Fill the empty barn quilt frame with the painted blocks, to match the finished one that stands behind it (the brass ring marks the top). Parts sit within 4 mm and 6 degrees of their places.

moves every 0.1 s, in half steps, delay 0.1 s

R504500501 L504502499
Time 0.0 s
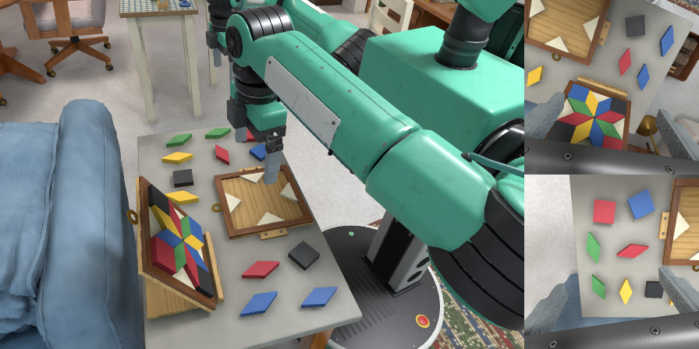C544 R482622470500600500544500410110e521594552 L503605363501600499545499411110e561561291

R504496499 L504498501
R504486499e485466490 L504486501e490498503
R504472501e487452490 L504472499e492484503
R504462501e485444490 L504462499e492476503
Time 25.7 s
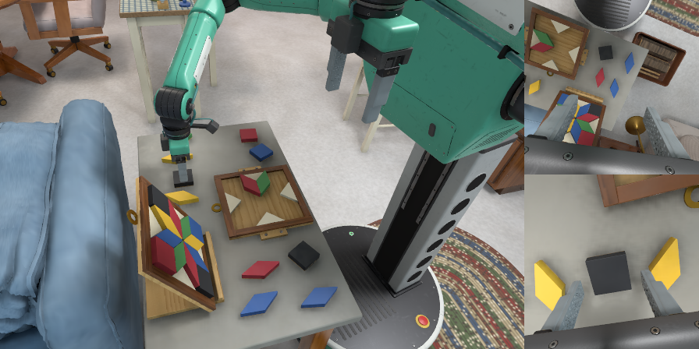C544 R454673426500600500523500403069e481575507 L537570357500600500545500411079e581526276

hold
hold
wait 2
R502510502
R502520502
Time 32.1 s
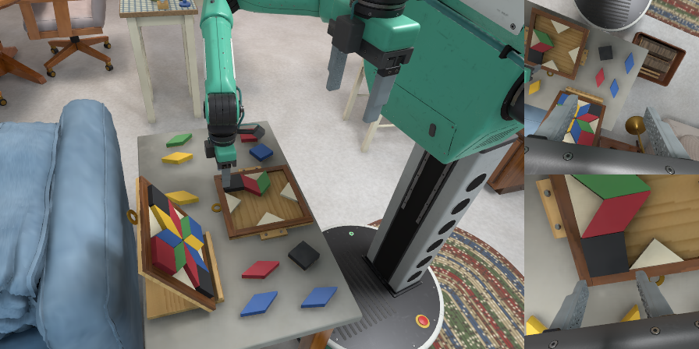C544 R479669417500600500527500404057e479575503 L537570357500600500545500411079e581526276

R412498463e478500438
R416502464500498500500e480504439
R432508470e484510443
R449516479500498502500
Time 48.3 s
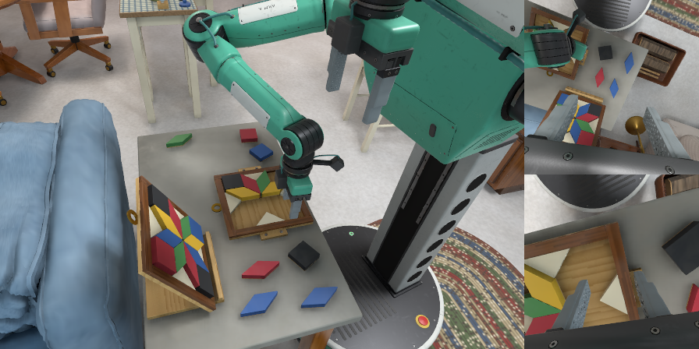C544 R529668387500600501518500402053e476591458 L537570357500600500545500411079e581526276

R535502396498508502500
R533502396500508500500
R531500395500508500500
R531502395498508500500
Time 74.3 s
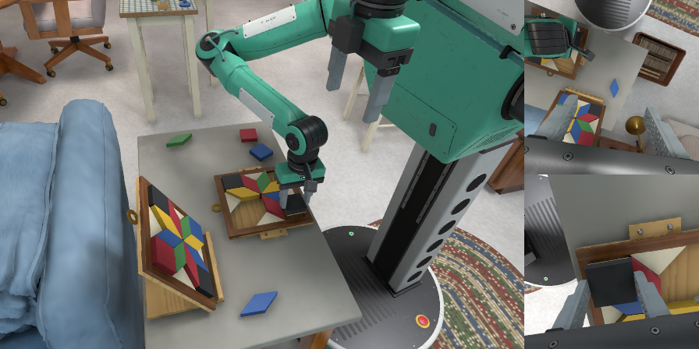C544 R531670399500600500404500473053e481606475 L537570357500600500545500411079e581526276

hold
hold
hold
R504506503
R503508505
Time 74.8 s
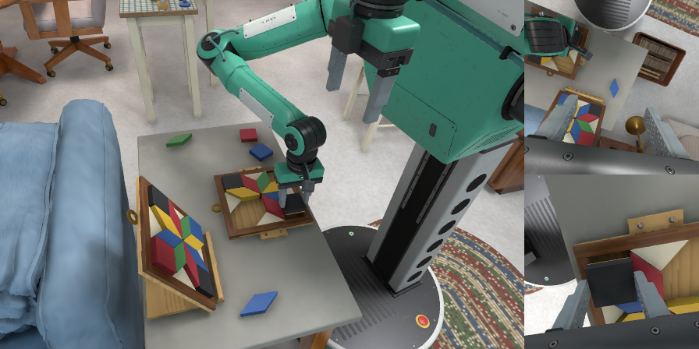C544 R530671399500600500404500474053e481606476 L537570357500600500545500411079e581526276

R501512504
R502514502
R500514502
R497516504
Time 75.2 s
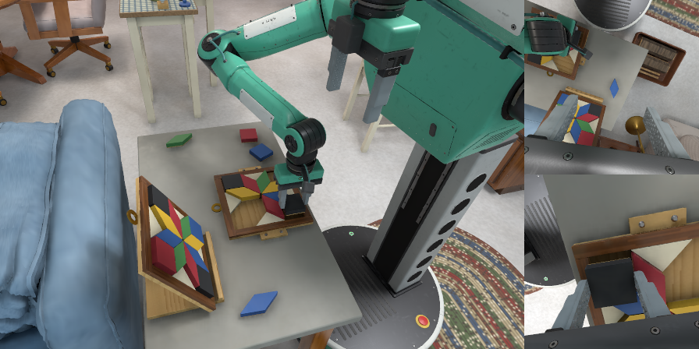C544 R530672400500600500404500474053e481607476 L537570357500600500545500411079e581526276

R497516506
R499516504
R499514504
hold
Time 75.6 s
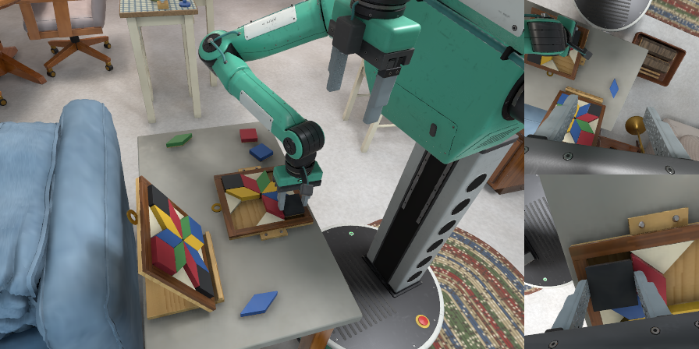C544 R530674400501600500404501474054e482608477 L537570357500600500545500411079e581526276

hold
hold
R499492504e494486499
R502476500e491480495
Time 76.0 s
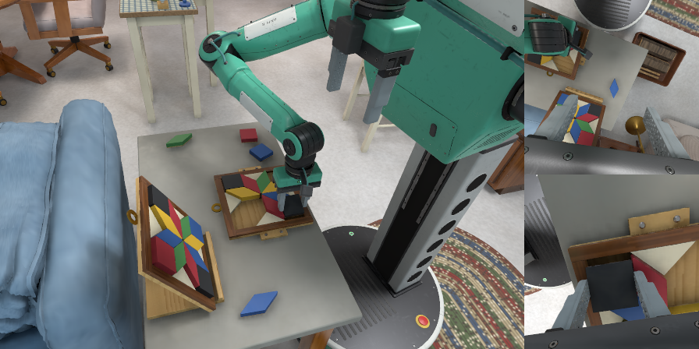C544 R530674400501600500404501474053e481607477 L537570357500600500545500411079e581526276

R509466477494500499500e491484480
R517464450488500498500
R525476425484500496500
R529494409479500495500
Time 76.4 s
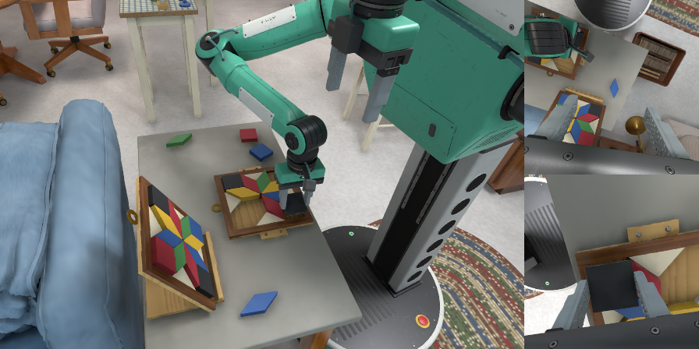C544 R532667393501600495404500474053e480606470 L537570357500600500545500411079e581526276

R529514409477500495500
R526528419477500495500
R518542444480500495500
R510550471486500496500
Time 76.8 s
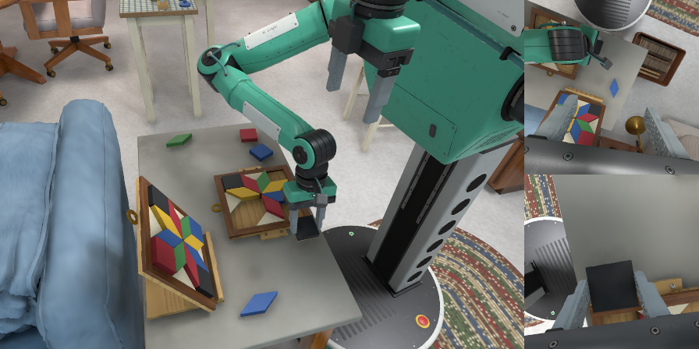C544 R537671374506598479403500474053e484614462 L537570357500600500545500411079e581526276

R506542489492500499500
R502530498496500499516
hold
R504506503
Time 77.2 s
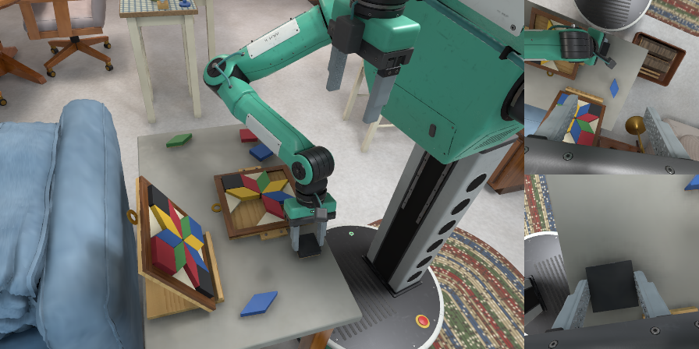C544 R538678371508596474403500474067e486618464 L537570357500600500545500411079e581526276

hold
R502502502
hold
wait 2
R502488502
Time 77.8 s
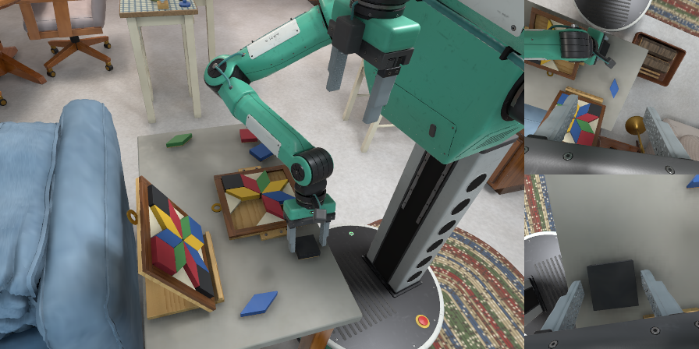C544 R538679371508596474403500474069e486618464 L537570357500600500545500411079e581526276

R502474502502500502500e489478490
R502466502512500504500e484468467
R503464505523500505500
R503474505529500508500
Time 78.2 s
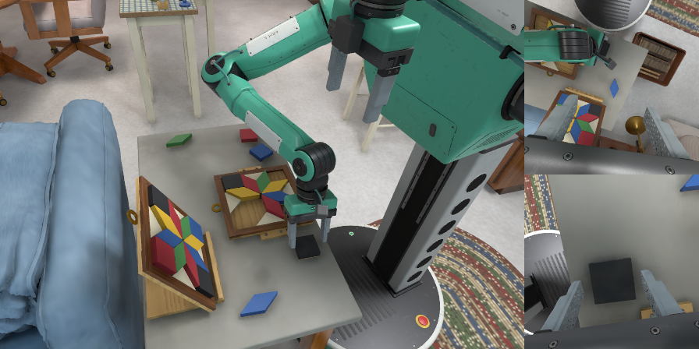C544 R538673371506598479403500474069e484612457 L537570357500600500545500411079e581526276

R502488502529500508500
R502504502523500505500
R501514504516500504500
R501512504
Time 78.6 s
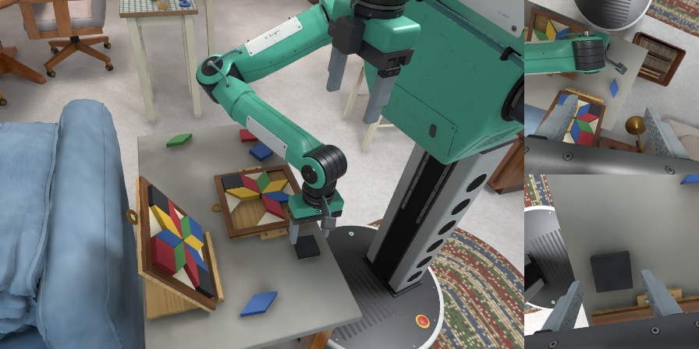C544 R538671372501600498403500474069e484610447 L537570356500600500545500411079e581526276

hold
hold
hold
R502512502500502500500
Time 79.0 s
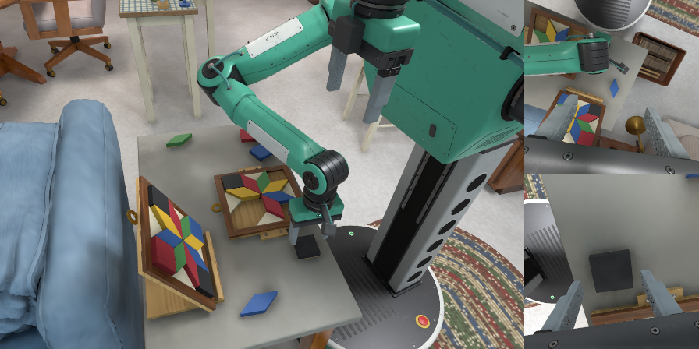C544 R538672372500600500403500474069e484610446 L537570357500600500545500411079e581526276

R502524502500504500500
R502528502500504500500
R502528502500504500500
R502520502
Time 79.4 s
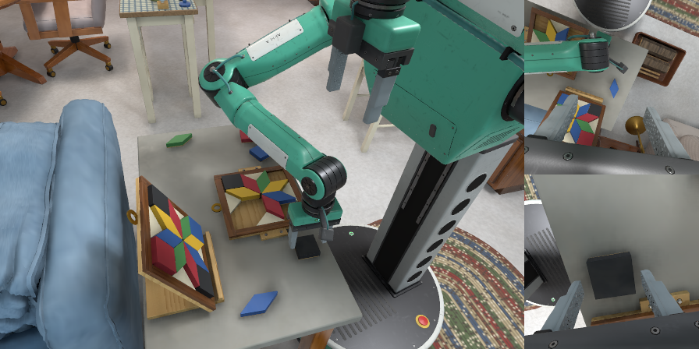C544 R538677372500600500403500477069e486613447 L537570357500600500545500411079e581526276

R502512502
hold
hold
R502502502500500500480
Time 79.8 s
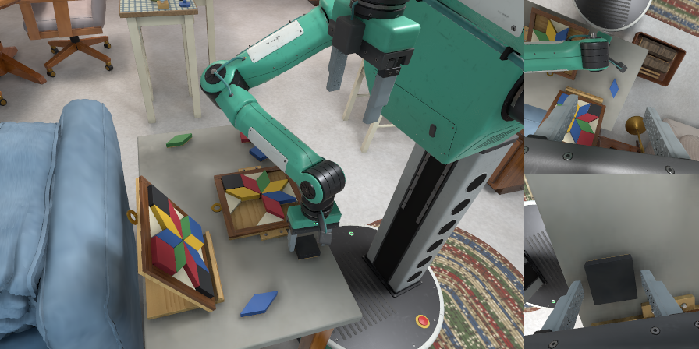C544 R538678372500600500403500477069e486614447 L537570357500600500545500411079e581526276

hold
hold
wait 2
R502500502500500502495
hold
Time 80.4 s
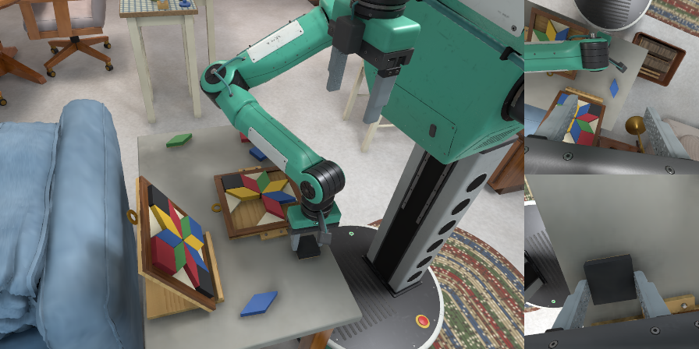C544 R537678372500600500403500477053e486614447 L537570357500600500545500411079e581526276

R502502500500500500500
hold
R504498503
R504484503
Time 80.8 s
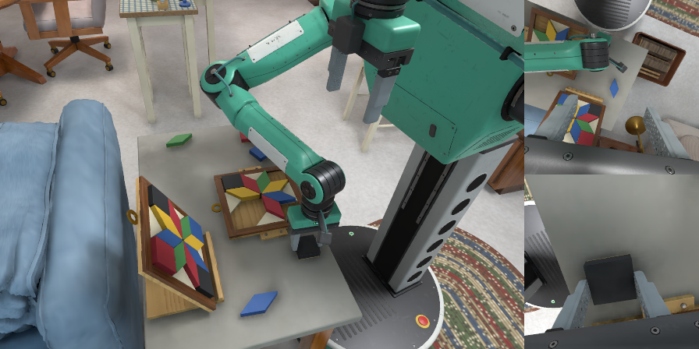C544 R537678372500600500403500477053e486614447 L537570357500600500545500411079e581526276

R501468506
R494458529500498500500
R486456559
R480472582500498500500
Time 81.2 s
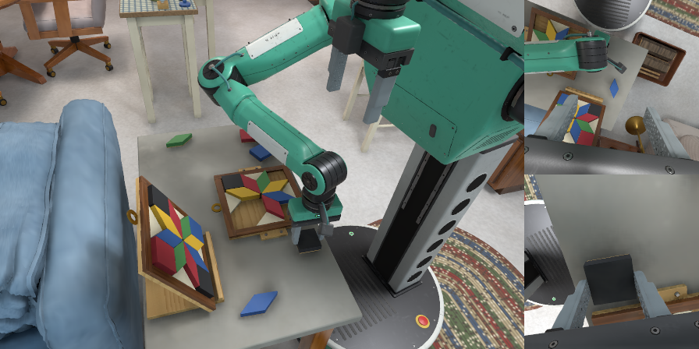C544 R536671376500600500403500476053e483609453 L537570356500600500545500411079e581526276

R479490592500496500500
R480502584
R484510568502498500500
R492516545502498500500
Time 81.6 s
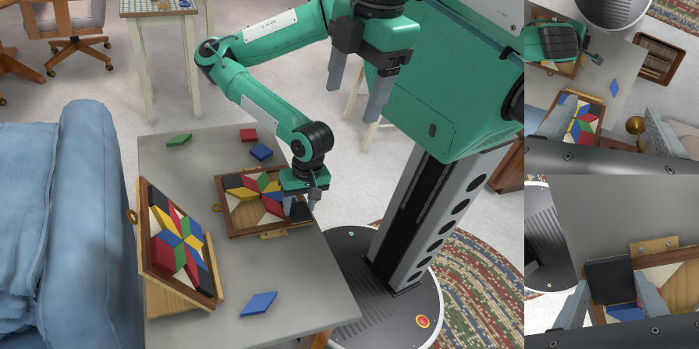C544 R532668394500600500403500475053e480606472 L537570357500600500545500411079e581526276

R497516524
R501510510
hold
hold
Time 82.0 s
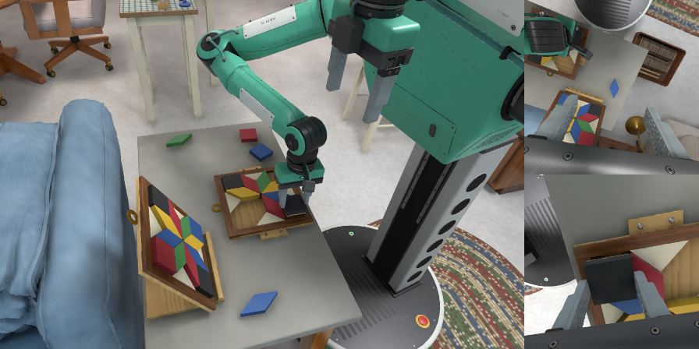C544 R530671399500600500403500474053e481606476 L537570357500600500545500411079e581526276

R502510502
R501518504
R499518504
R497512504
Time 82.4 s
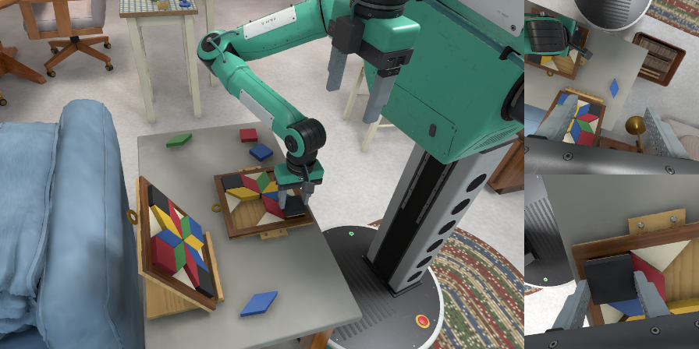C544 R530673400500600500403500474053e481607476 L537570357500600500545500411079e581526276

R499510504
R502512502
hold
hold
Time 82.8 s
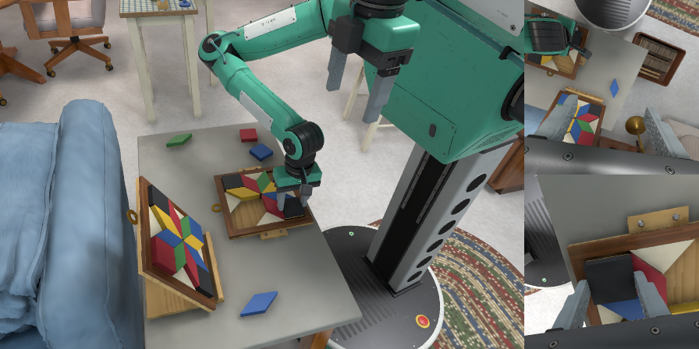C544 R530675400500600500403500474053e482608477 L537570357500600500545500411079e581526276

hold
R502502500500500500510
R502502500500500500508
hold
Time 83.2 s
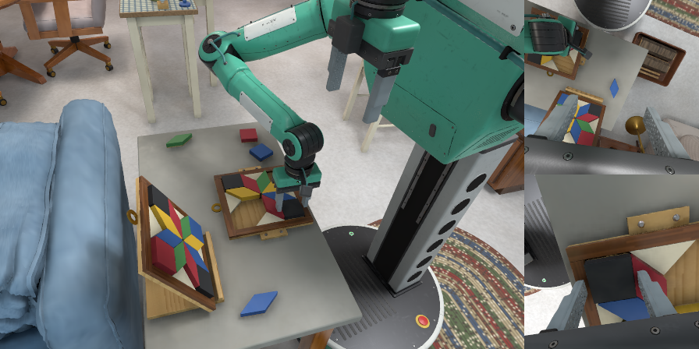C544 R530675400500600500403500474063e482608477 L537570357500600500545500411079e581526276

hold
hold
hold
hold
hold
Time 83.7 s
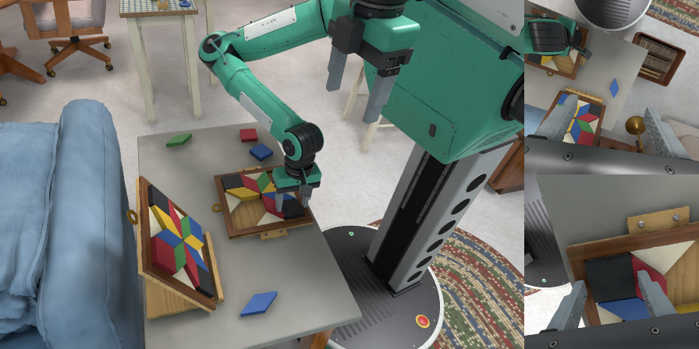C544 R530675400500600500403500474061e482608477 L537570357500600500545500411079e581526276

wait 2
R504484501
R501470494500502500500
R491468464500510500500e489478466
R482476431500520500496
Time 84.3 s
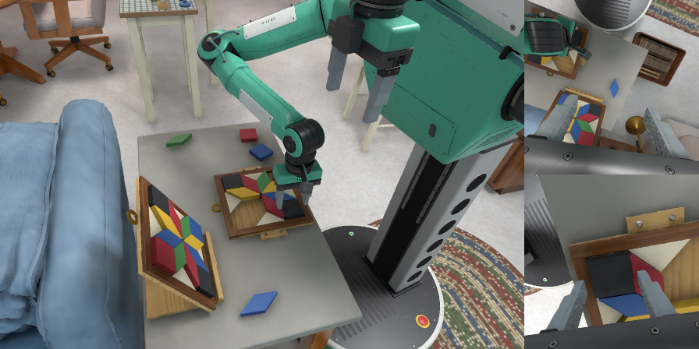C544 R529671398500600500403500476061e480605474 L537570357500600500545500411079e581526276

R476488412500530500500
R475496408500534500496
R474500411500536500500
R475500418500536502500
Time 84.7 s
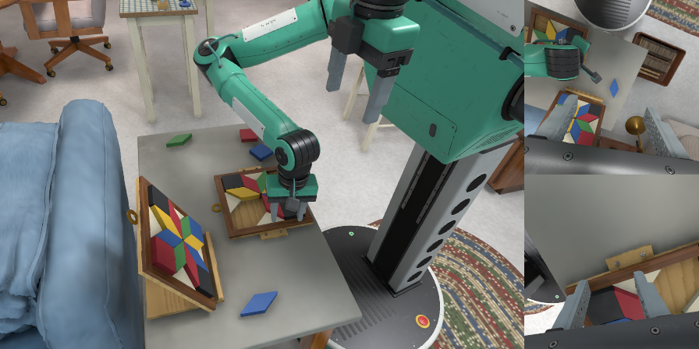C544 R523668379501600500400501498053e481607459 L537570356500600500545500411079e581526276

R477502420500536502500
R477502420498536502500
R477500420498536502500
R477500418498534500500
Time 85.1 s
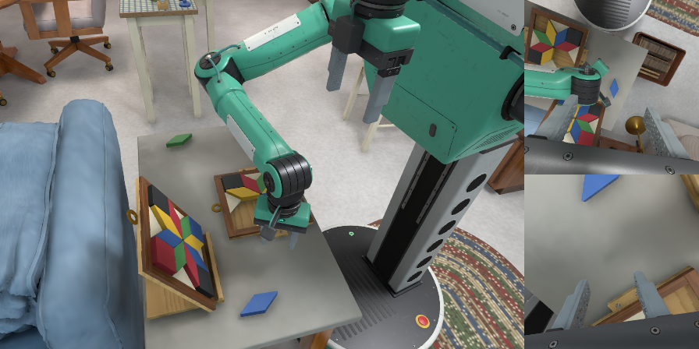C544 R517668361500600501403500526053e484609445 L537570357500600500545500411079e581526276

R476502416498534500500
R474504413500534502500
R477508422500528502500
R482512439498520502500
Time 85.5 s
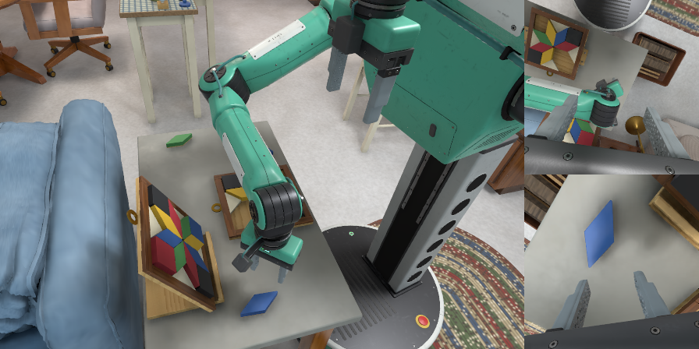C544 R512669341501600501413500550053e489609430 L537570357500600500545500411079e581526276

R489516462498512502500
R494518483498506502500
hold
R500504502
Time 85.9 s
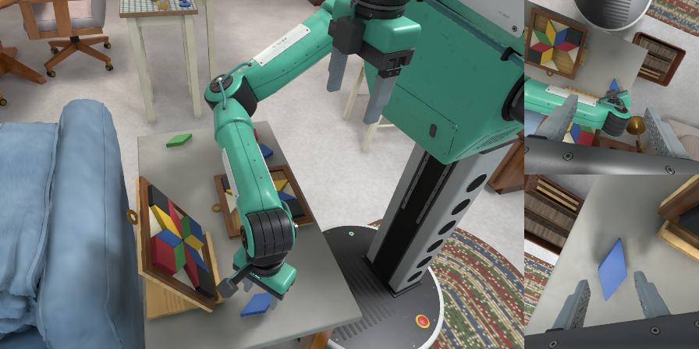C544 R509672334500600500418500557053e492610425 L537570356500600500545500411079e581526276

R502500502500500500500
hold
R502502502
R502512502
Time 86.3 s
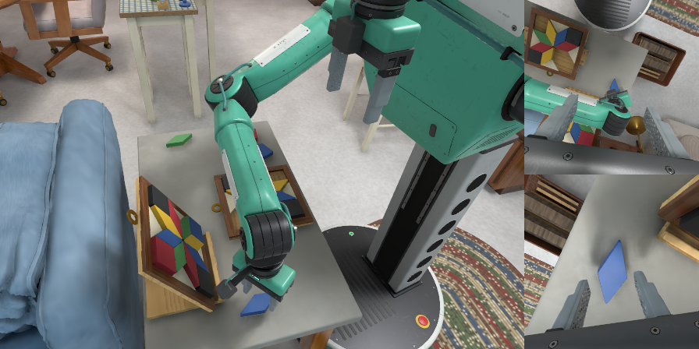C544 R509672334500600500418500557053e492610425 L537570356500600500545500411079e581526276

R500522502
R500528502500498500500
R502528502
R502522502
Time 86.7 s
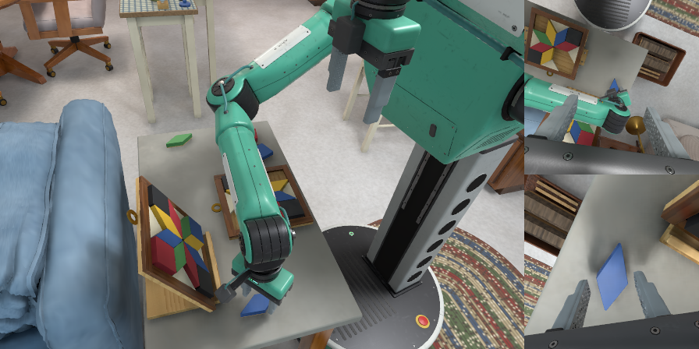C544 R509677333500600501418500557053e493612425 L537570356500600500545500411079e581526276

R502512502
hold
hold
R502500502500500500480
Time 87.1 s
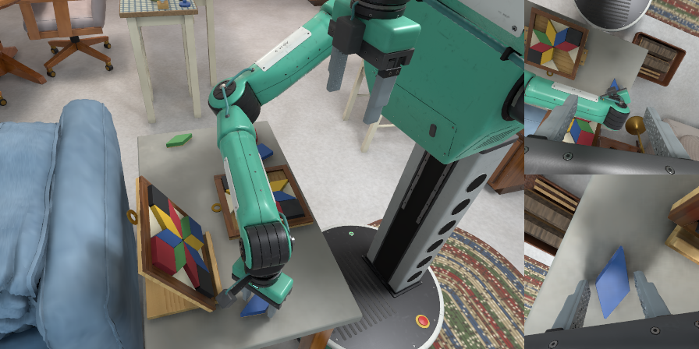C544 R509679333500600500417500556053e494613425 L537570356500600500545500411079e581526276

hold
hold
hold
hold
R502500502500500502495
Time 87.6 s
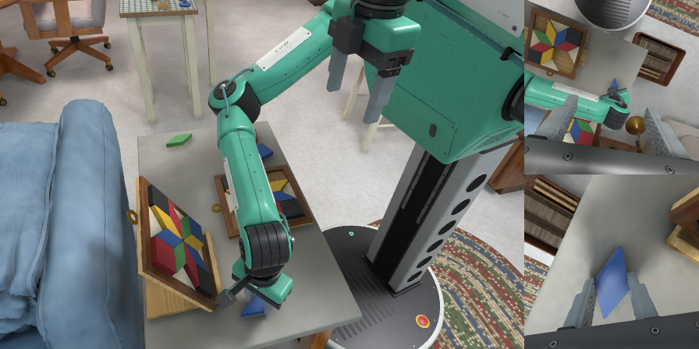C544 R509679333500600501417500557037e494613425 L537570356500600500545500411079e581526276

hold
hold
hold
R499500504
R499498504
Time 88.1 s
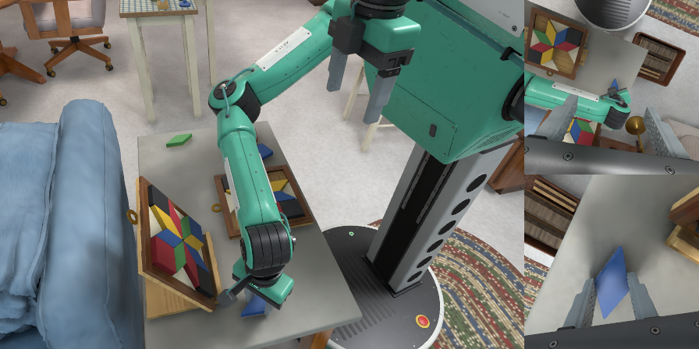C544 R509679333500600501417499556037e494612425 L537570356500600500545500411079e581526276

hold
R501500504
hold
hold
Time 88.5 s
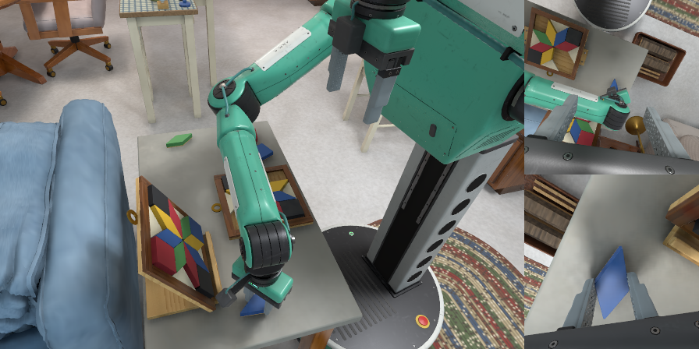C544 R509679334500600501418499557037e494612425 L537570356500600500545500411079e581526276

R502484502
R501468506
R498456526
R494454554500498498500
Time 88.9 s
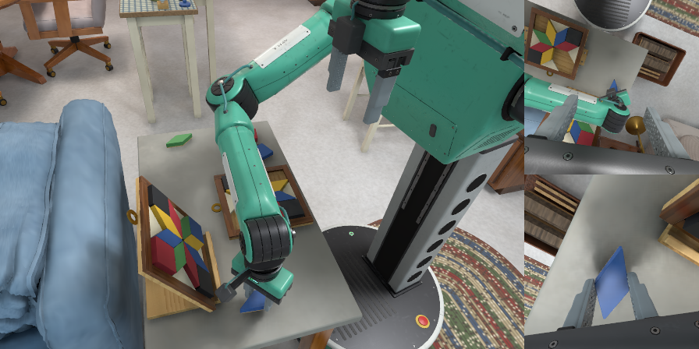C544 R509673336499600500417499556037e491610427 L537570356500600500545500411079e581526276

R491466578
R489482593500496500500
R488494601500496500500
R487498603500496498500
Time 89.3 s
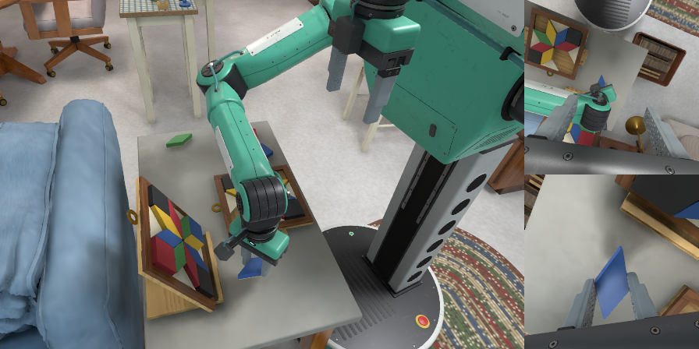C544 R506668355500600500416500554037e484608445 L537570357500600500545500411079e581526276

R488502601502496498500
R488502599502496500500
R488502599500496500500
R488502599500496500500
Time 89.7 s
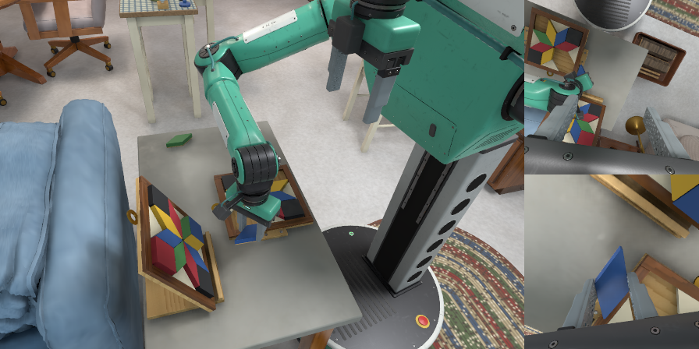C544 R503668376500600499414500552037e481607467 L537570357500600500545500411079e581526276

R488504601
R489506593502496500500
R491510579
R493514562
